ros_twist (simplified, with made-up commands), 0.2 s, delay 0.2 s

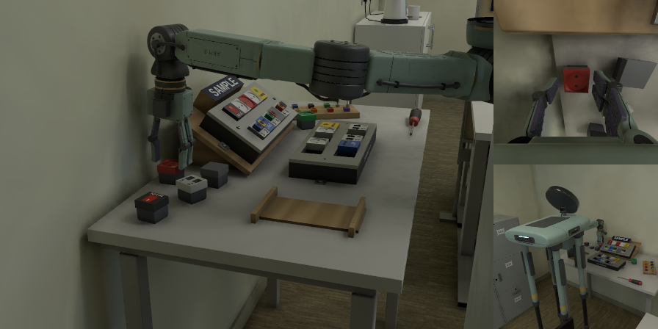R 883 78 59, 6 0 -100, -98 18 -6, 60. Base. Camera 495 1167 464, 18 -92 -35, -98 -19 -1

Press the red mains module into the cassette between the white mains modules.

twist: {linear: {x: 0.000, y: 0.000, z: 0.000}, angular: {x: -0.02, y: 0.01, z: -0.03}}
gripper: {position: 0.033}
cmd_vel: {linear: {x: 0.000, y: 0.000}, angular: {z: 0.00}}
